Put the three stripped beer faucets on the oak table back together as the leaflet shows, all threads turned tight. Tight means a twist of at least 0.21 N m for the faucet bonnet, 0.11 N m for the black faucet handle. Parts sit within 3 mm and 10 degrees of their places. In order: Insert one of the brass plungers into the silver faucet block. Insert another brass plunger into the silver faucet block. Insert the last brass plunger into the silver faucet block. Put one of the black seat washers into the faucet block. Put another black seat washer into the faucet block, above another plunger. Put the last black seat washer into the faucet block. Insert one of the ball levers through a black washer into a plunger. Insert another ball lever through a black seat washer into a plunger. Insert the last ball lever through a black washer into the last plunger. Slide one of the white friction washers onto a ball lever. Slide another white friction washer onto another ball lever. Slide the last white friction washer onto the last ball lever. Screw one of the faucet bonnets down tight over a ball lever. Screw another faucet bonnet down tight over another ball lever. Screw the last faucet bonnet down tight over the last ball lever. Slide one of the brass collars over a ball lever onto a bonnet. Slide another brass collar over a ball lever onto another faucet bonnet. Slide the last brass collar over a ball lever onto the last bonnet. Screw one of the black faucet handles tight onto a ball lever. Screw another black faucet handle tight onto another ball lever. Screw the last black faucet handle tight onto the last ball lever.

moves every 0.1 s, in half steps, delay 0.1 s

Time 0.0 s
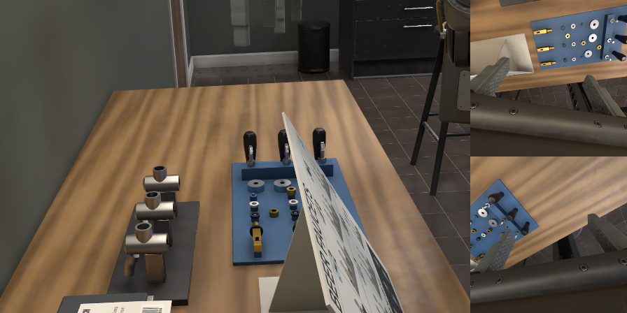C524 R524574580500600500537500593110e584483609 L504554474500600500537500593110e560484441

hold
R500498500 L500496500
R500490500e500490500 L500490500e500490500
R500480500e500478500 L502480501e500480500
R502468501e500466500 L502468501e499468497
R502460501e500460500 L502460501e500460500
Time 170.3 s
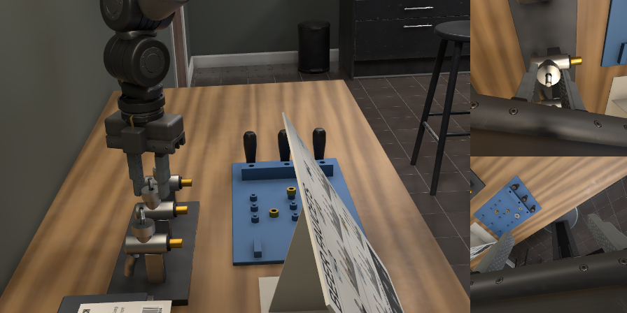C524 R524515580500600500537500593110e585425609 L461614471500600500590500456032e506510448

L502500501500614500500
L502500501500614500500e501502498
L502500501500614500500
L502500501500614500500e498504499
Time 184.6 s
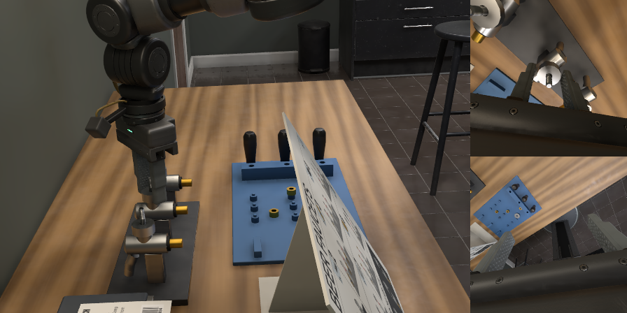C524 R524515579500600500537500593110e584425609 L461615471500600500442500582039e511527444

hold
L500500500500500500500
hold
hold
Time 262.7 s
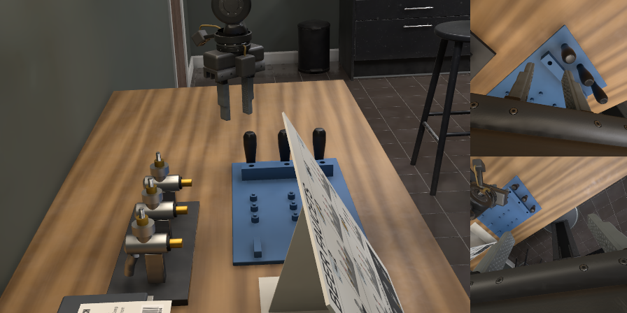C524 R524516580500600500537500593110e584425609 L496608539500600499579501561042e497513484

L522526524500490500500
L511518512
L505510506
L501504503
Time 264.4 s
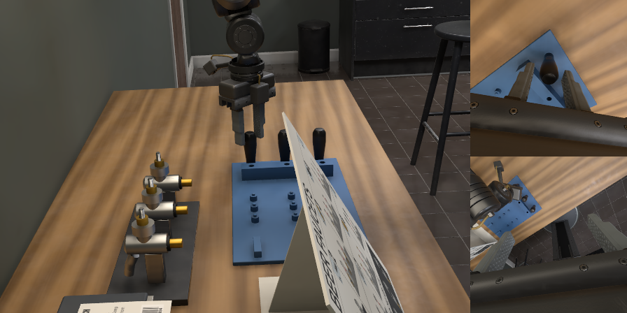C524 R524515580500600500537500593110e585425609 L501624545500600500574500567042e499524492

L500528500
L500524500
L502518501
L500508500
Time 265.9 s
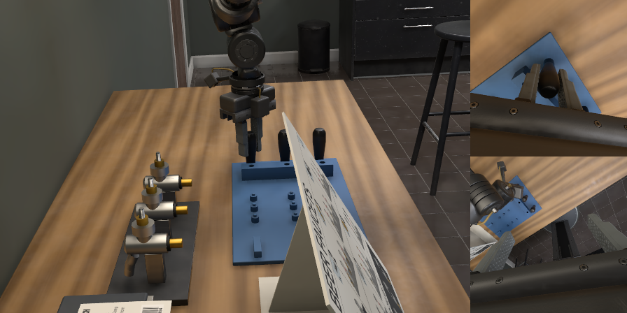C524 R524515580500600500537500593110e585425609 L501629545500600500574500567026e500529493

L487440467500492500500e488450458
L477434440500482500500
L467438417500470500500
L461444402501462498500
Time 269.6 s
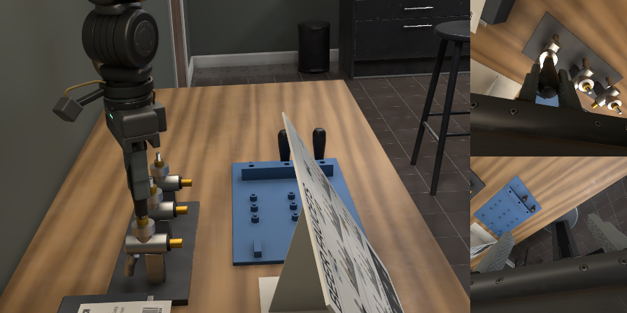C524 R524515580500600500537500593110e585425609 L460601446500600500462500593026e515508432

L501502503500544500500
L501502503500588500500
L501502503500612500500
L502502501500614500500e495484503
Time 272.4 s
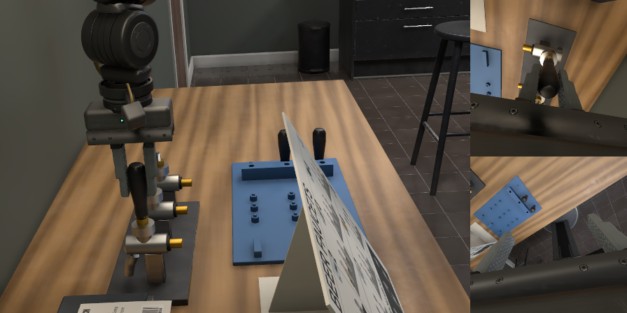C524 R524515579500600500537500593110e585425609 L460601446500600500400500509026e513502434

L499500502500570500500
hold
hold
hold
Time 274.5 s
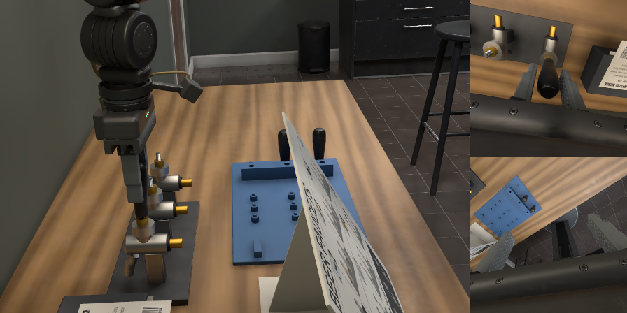C524 R524515579500600500537500593110e585425609 L460601446500600500503500400034e515508433

L501498503500386500500
L499498502500386500500
L500500500500386500500
L502502501500386500500
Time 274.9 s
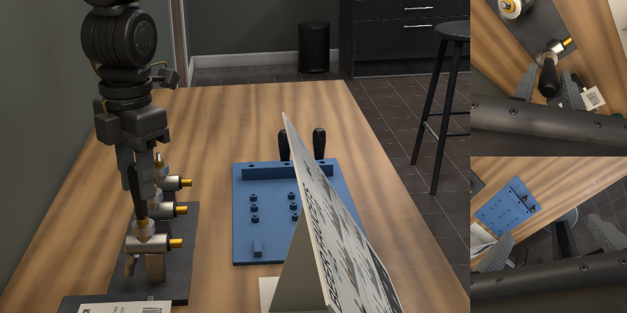C524 R524515580500600500537500593110e585426609 L460601446500600500574500433034e515510432

L500500500500386500500e500504500
L500500500500384500500
L500498500500386500500e500494500
L502500501500386500500
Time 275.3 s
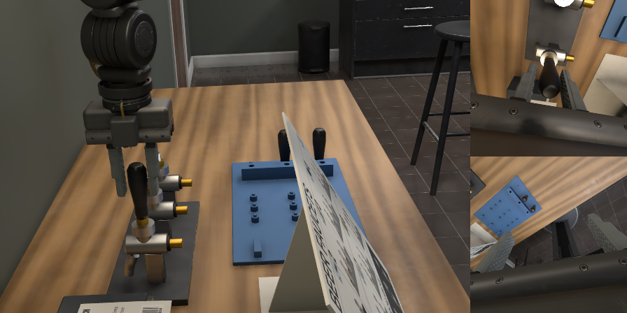C524 R524515579500600500537500593110e585425609 L460601446500600500600500507034e515512432

L500498500500386500500e500494500
L502500501500386500500
L502500501500386500500e498500499
L502500501500386500500
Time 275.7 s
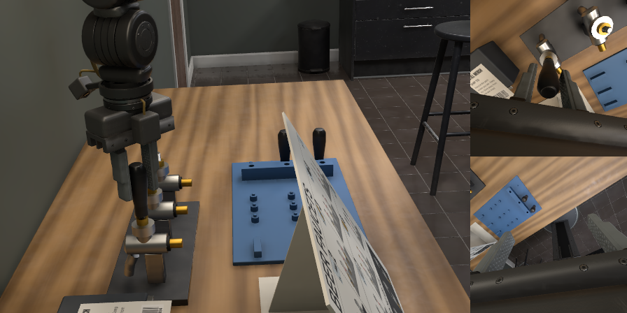C524 R524515580500600500537500593110e585425609 L460601446500600500565500576034e515511432

L500498500500384500500e500500500
L500498500500384500500e495494503
L500500500500386500500
L500500500500410500500
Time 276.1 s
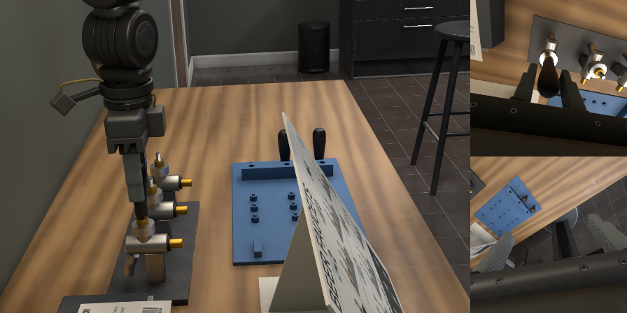C524 R524515579500600500537500593110e585425609 L460601446500600500490500600034e515511432

L500500500500452500500
hold
hold
L502498501502502501466
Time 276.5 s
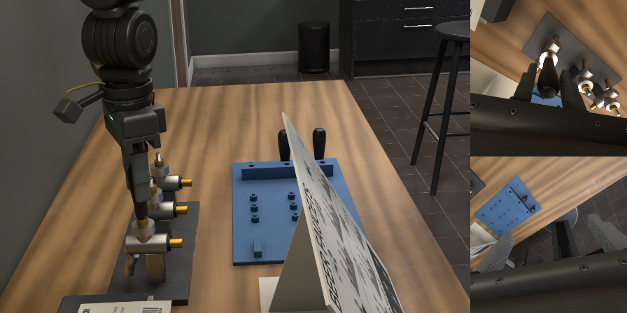C524 R524515579500600500537500593110e585425609 L460601446500600500460500591034e515512432

hold
hold
L500500500
hold
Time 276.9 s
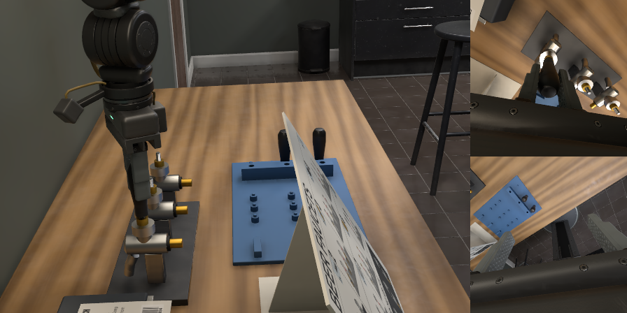C524 R524515580500600500537500593110e585425609 L460601446500600500460500592026e516512432

hold
L500500500500524500500
L500500500500566500500
L500500500500600500500
L499500502500614500500e494484505
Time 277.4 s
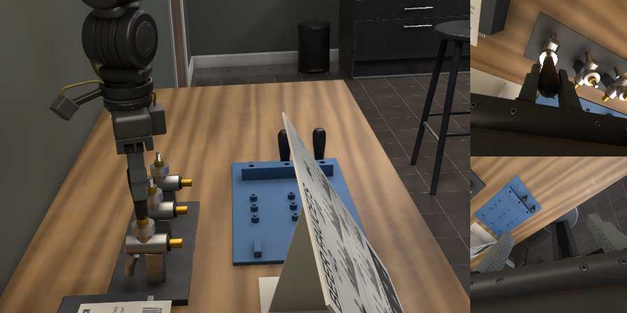C524 R524515580500600500537500593110e585425609 L460601446500600500488500599026e516512432

L499500502500614500500
L499500502500614500500
L500500500500614500500
L500500500500614500500
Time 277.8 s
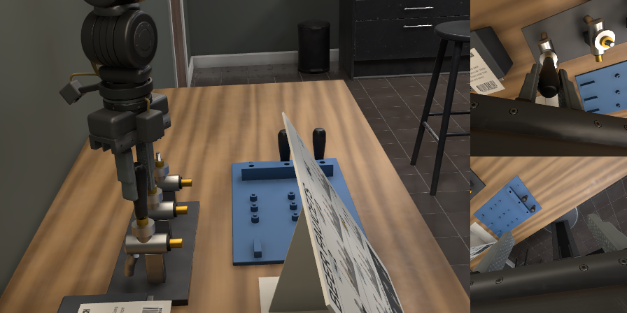C524 R524515579500600500537500593110e585425609 L460601446500600500563500578026e515509433

L499500502500616500500e496486505
L499500502499616502500
L499500502500614500500
L499500502500612500500
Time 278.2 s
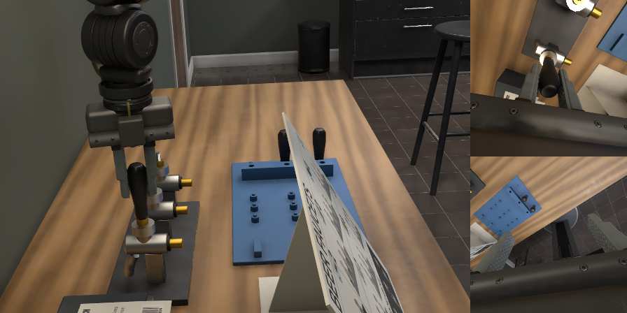C524 R524515579500600500537500593110e584425609 L460601446500600500600500499026e514506433

L499500502500614500500e496484505
L499500502500614500500
L500500500500614500500
L502500501502616501500
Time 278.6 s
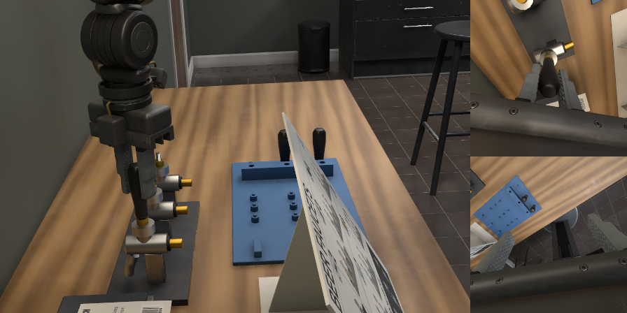C524 R524515579500600500537500593110e585425609 L460601446500600500575500434026e513504434

L502502501500616500500e499504496
L501502503500614500500
L500502500502612501500e501504496
L499502502500614500500
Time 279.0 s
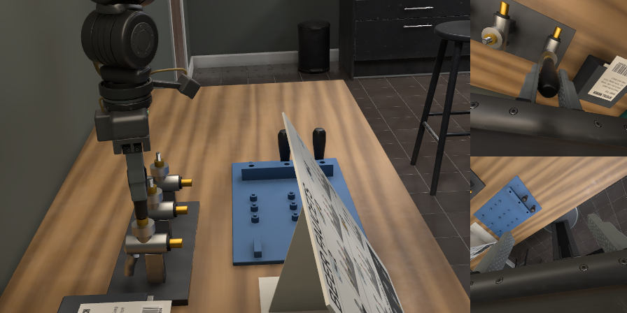C524 R524515579500600500537500593110e585425609 L460601446500600500505500400026e513503434

L499502502500614500500e498502499
L500502500500614500500
L500502500500614500500e501506496
L500502500500616500500
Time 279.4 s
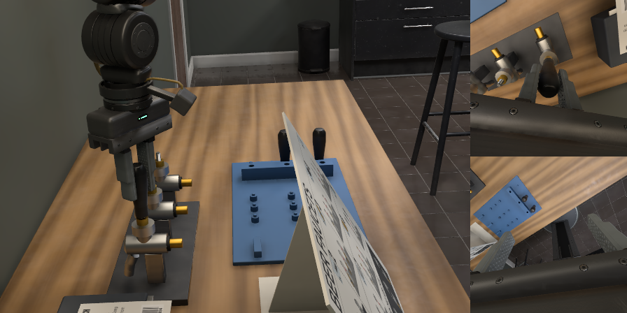C524 R524515579500600500537500593110e585425609 L460601446500600500432500427026e513503434

L500502500500614500500e501502498
L500502500500614500500
L500502500500614500500
L500502500500614500500
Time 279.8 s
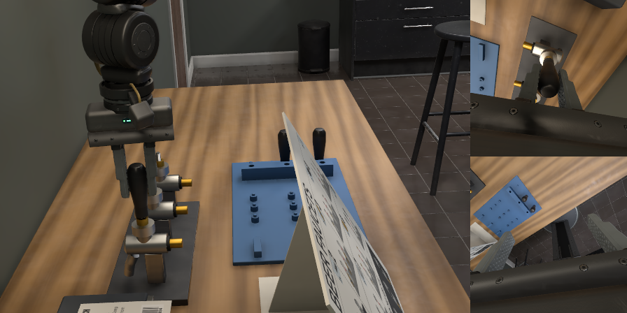C524 R524515580500600500537500593110e585425609 L460601446500600500400500498026e513503434

L500502500500590500500e496482507
L500500500500546500500
L500500500500514500500
hold
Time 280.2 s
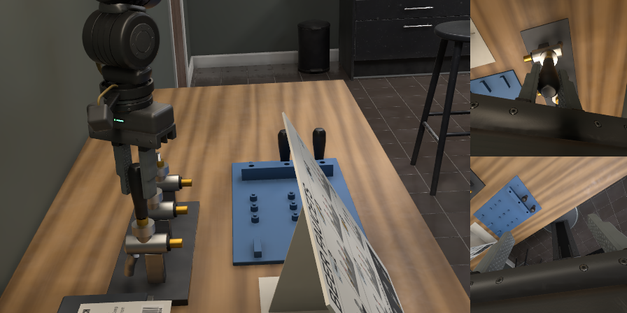C524 R524515580500600500537500593110e585425609 L460601446500600500412500547026e513499435

L500500500500500500500
L500500500500500500510
L500500500500500500508
hold
hold
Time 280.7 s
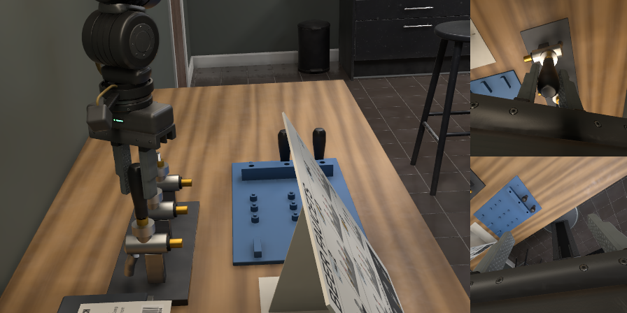C524 R524515580500600500537500593110e585425609 L460601446500600500412500548034e513499435

L500500500500492500500
L502500501500456500500
L502500501500414500500
L500500500500390500500
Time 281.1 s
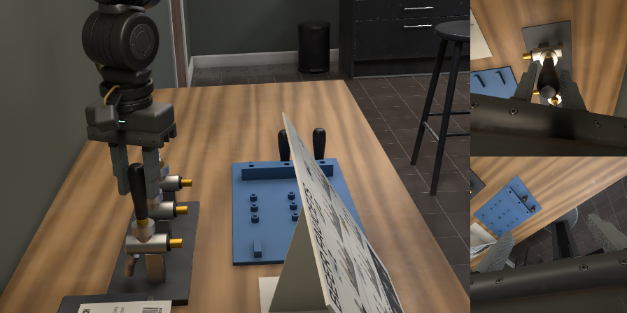C524 R524515580500600500537500593110e585425609 L460601446500600500404500530034e513500435

L500500500500386500500
L500500500500386500500
L500500500500386500500
L500500500500386500500
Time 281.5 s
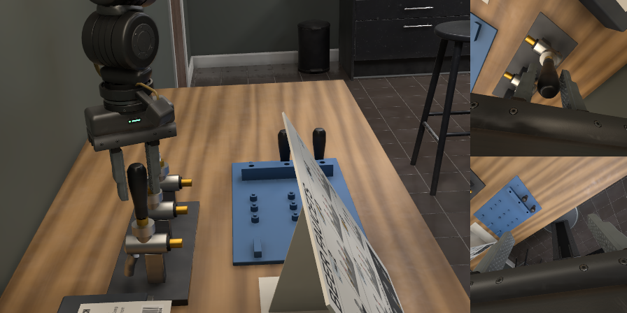C524 R524515579500600500537500593110e585425609 L460601446500600500412500452034e514504434

L502498501500388500500
L501498503500386500500
L499500502500386500500
L500500500500386500500
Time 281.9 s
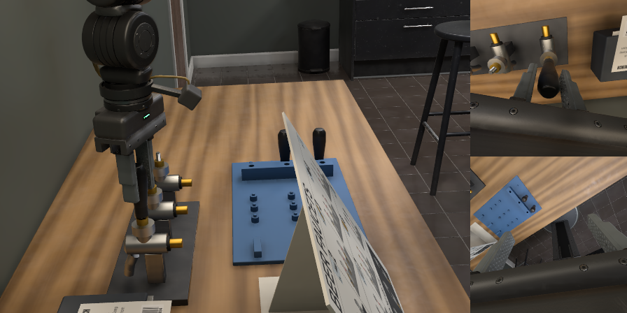C524 R524515580500600500537500593110e585425609 L460601446500600500483500401034e515508433

L500500500500386500500
L502500501500386500500
L502500501500386500500e498504499
L500500500500386500500
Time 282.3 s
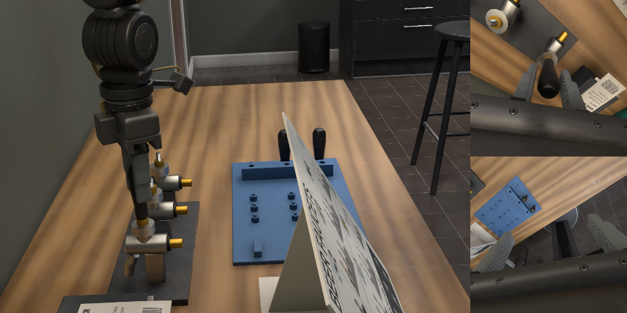C524 R524515580500600500537500593110e585425609 L460601446500600500551500414034e515510432

L499498502500386500500
L499500502500386500500
L500500500500386500500
L500500500500386500500e497498501
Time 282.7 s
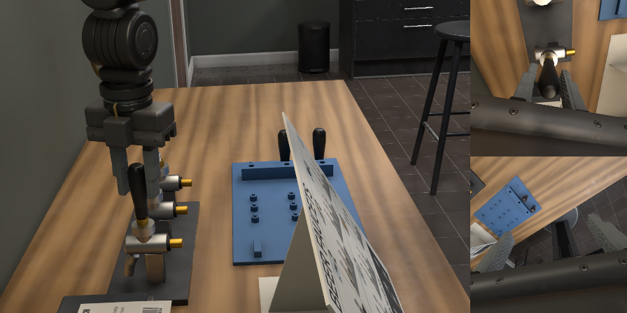C524 R524515580500600500537500593110e585425609 L460601446500600500597500476034e515511432

L503498499500386500500
L502498501500386500500
L502500501500384500500e500500500
L500500500500386500500
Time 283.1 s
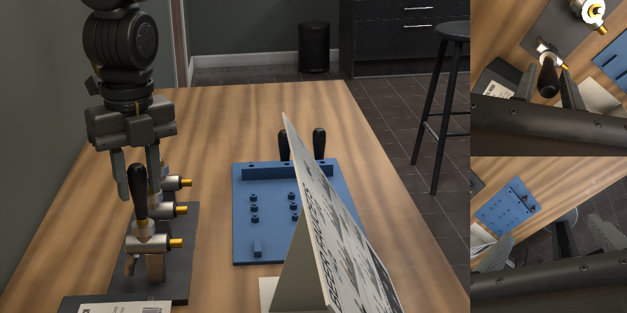C524 R524515580500600500537500593110e585425609 L460601446500600500579500562034e515512432

L500500500500386500500e495494503
L500500500500384500500
L499498502502386501500e501500498
L502500501502386501500e499496497
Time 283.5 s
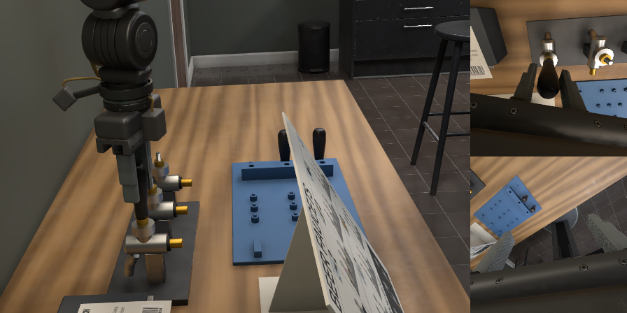C524 R524515580500600500537500593110e585425609 L460601446500600500520500598034e515512432

L500498500500394500500
L500498500500430500500
hold
hold
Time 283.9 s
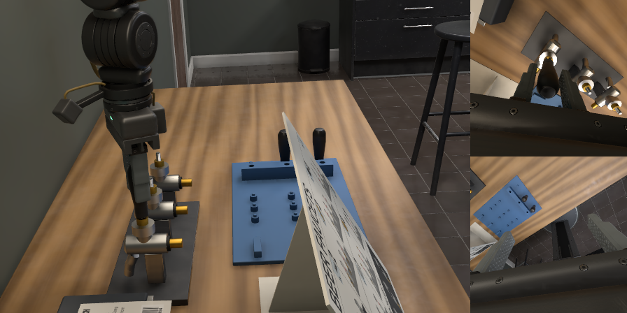C524 R524515580500600500537500593110e585425609 L460601446500600500461500592034e515512432

L502500501500500500466
hold
hold
hold
L500500500500508500500
